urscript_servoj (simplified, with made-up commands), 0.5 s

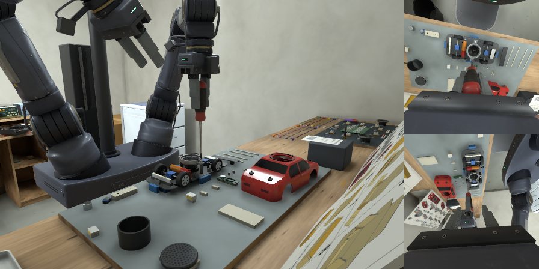R joints 20 10 31 80 16 87 -79, 425 -136 323, 1 67 -74, -100 1 1, 48. L joints -36 31 1 74 -16 87 45, 444 4 222, 0 0 -100, -8 100 0, 29. Torso joints 405. Base. Camera 882 -495 298, -64 74 -23, 76 65 -1
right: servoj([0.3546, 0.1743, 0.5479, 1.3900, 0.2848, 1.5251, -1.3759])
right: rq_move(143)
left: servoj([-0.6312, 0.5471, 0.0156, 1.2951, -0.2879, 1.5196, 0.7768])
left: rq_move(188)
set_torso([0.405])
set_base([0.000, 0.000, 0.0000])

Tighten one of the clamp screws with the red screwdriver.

left: servoj([-0.7785, 0.5560, -0.2271, 1.2940, -0.1745, 1.4964, 1.8703])
left: rq_move(255)
set_base([0.000, 0.000, 0.0003])
